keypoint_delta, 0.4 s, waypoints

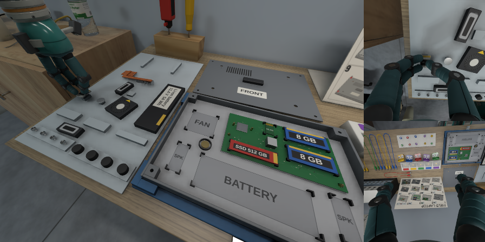R 468 -248 49, 0 100 0, -93 0 37, 126, tips 0 -75 146, 12 74 147, -12 74 147. L -265 205 294, 0 100 0, 93 0 -36, 5, tips 0 11 145, 12 -11 146, -12 -11 146. Base. Head 22 49. Camera 236, 0 75 66, 100 0 0

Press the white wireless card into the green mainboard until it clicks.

R500500499500500501500500502 L565468481496500502505500498t500491496i500507497m500506498 B500500500
